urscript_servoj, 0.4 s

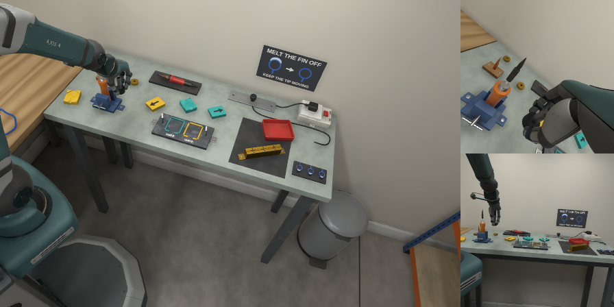R joints -17 5 128 10 1, 501 147 128, 0 1 -100, 96 28 0, 20, tips 16 30 124, 24 66 125, 6 65 125. Torso joints 533. Base. Camera 23 -530 860, 55 27 -79, 59 -79 14
servoj([-0.2890, 0.0866, 2.2369, 0.1720, 0.0092])
rq_move(201)
set_thumb([0.016, 0.030, 0.124])
set_index([0.024, 0.066, 0.125])
set_middle([0.006, 0.065, 0.125])
set_torso([0.533])
set_base([0.000, 0.000, 0.0000])

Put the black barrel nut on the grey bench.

servoj([-0.2467, 0.2851, 2.3196, -0.1124, -0.0041])
rq_move(240)
set_thumb([0.018, 0.049, 0.118])
set_index([0.022, 0.055, 0.123])
set_middle([0.005, 0.056, 0.122])
set_base([0.000, 0.000, 0.0001])
